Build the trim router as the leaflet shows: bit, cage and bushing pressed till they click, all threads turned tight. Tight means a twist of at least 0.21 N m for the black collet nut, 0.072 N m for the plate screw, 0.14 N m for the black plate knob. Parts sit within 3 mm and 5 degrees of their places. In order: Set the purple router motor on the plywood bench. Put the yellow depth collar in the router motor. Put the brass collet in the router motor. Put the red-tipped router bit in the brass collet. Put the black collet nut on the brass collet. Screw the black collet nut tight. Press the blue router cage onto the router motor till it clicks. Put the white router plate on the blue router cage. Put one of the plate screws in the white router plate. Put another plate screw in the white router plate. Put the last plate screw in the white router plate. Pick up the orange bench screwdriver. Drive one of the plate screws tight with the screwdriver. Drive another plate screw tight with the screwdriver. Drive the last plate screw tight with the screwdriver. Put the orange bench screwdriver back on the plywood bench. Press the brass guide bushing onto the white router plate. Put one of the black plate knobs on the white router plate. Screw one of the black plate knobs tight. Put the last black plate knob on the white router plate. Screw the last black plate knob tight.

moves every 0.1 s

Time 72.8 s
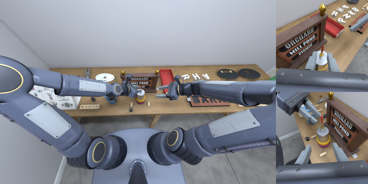C556 R533629337427562529537500593059e581534268 L502632347557564551567500426028e423538285 E497556

hold
hold
R502490498 L497504491500510504516
R505479498 L495510482499521508500
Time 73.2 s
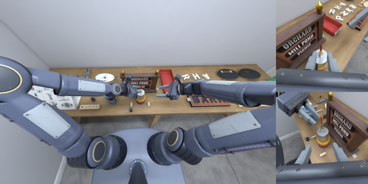C556 R534627337427561529537500593059e581534267 L501633344559567546559503420028e421539285 E497556

R507469498 L492515477499528510500
R508465498 L491516475499531511500
R508468498 L490516474499532512500
R506476498 L490516474498532512500
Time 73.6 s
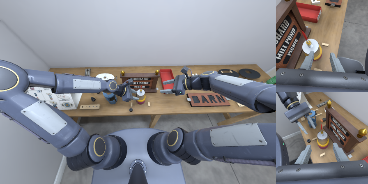C556 R537614336427562529537500593059e577532256 L498640334561577517518508402044e413544289 E497556

R504487499 L490516474498532512500
L489516474499532513500
R500499499 L489516474500532513500e503509516
L488516475500531512500e505509518
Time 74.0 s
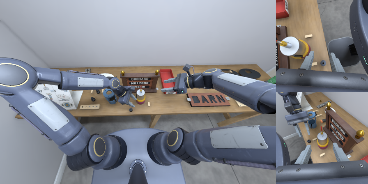C556 R538612337427562529537500593059e575532254 L493647324548587490471505404044e413548294 E497556

L487516476500532512500e508508518
L487516477502532512500
L488516480505532510500
L490516486507531508500
